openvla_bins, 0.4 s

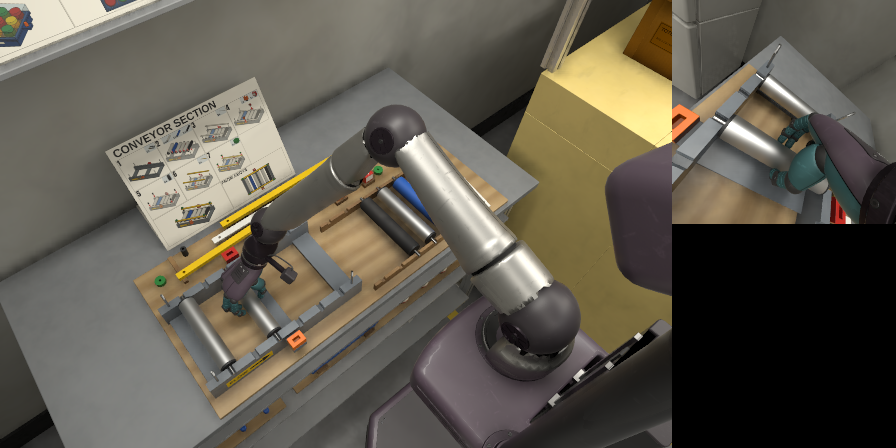R -200 182 1149, 8 51 86, -79 56 -26, 40, tips 15 19 124, 24 74 125, 6 74 125, -10 41 64, -21 39 58. Base. Camera 1130, -1 -56 -83

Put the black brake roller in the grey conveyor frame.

137 111 114 128 128 128 107 128 128 128 128 128 128 128 129 128 128 127 129 127 128 129 128 128 128
